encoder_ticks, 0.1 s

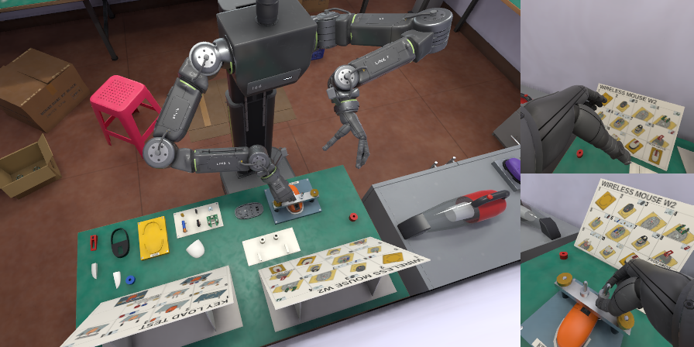R joints 51 49 -79 124 25 -57 91, 452 -62 108, -1 43 -90, 100 3 0, 6, tips 14 27 104, 14 52 105, 6 38 53, -8 36 47, -18 35 43. L joints 115 40 -105 133 43 -73 154, 502 36 370, 42 -62 -66, -85 -53 -5, 81, tips 13 10 103, 18 -89 104, 3 -89 105, -11 -90 102, -24 -88 86. Torso joints 786. Base. Camera 823 -335 1028, -46 19 -87, 37 93 0
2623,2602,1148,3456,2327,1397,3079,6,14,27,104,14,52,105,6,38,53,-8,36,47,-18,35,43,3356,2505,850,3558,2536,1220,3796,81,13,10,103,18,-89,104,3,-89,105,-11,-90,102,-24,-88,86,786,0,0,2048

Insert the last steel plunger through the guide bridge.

2615,2601,1147,3450,2317,1404,3080,0,15,36,101,15,43,102,6,38,53,-8,35,47,-18,34,44,3356,2505,850,3558,2536,1219,3796,81,13,10,103,18,-89,104,3,-89,105,-11,-90,102,-24,-88,86,786,0,0,2048
